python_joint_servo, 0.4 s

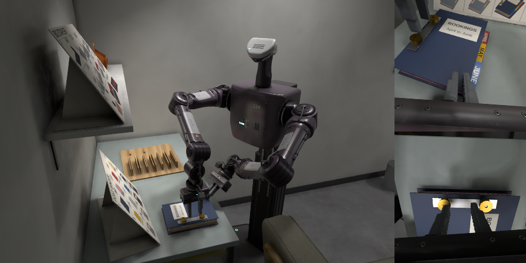R joints 97 1 -118 74 -65 14 95, 504 20 76, 0 0 -100, 94 -35 0, 36. L joints 69 13 -130 117 24 -88 -82, 370 -47 51, 77 -16 -61, -20 -98 0, 7. Torso joints 741. Base. Camera 1115 687 834, -63 -67 -40, -73 68 0
right.servo_j([1.697, 0.018, -2.051, 1.300, -1.139, 0.246, 1.662])
right.gripper.move(0.036)
left.servo_j([1.213, 0.235, -2.269, 2.045, 0.425, -1.544, -1.436])
left.gripper.move(0.007)
torso.move(0.741)
base.move(0.000, 0.000, 0.000)

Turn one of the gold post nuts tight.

right.servo_j([1.771, -0.030, -2.229, 1.218, -0.993, 0.407, 0.787])
left.servo_j([1.202, 0.243, -2.262, 2.040, 0.420, -1.535, -1.446])
left.gripper.move(0.009)
